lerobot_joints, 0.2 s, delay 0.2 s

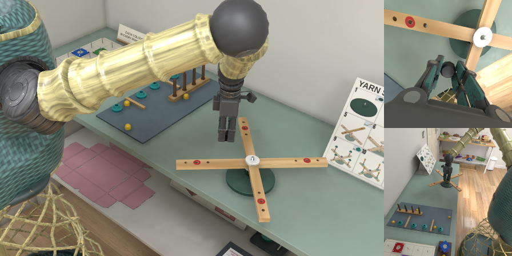R joints 133 42 25 120 -74 -49 -87, 624 -283 140, 0 1 -100, -64 -77 0, 29. Torso joints 687. Base. Camera -237 -1224 1109, 49 63 -60, 80 -60 2
{"j1.pos": 133.2, "j2.pos": 42.4, "j3.pos": 24.9, "j4.pos": 120.4, "j5.pos": -74.1, "j6.pos": -48.6, "j7.pos": -86.8, "grip.pos": 26, "t1.pos": 687.4, "forward.pos": 0.0, "left.pos": 0.0, "turn_left.pos": 0.0}

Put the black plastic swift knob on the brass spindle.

{"j1.pos": 136.3, "j2.pos": 50.7, "j3.pos": 22.1, "j4.pos": 117.5, "j5.pos": -74.7, "j6.pos": -53.7, "j7.pos": -111.1, "grip.pos": 0, "t1.pos": 687.1, "forward.pos": 0.0, "left.pos": 0.0, "turn_left.pos": 0.0}
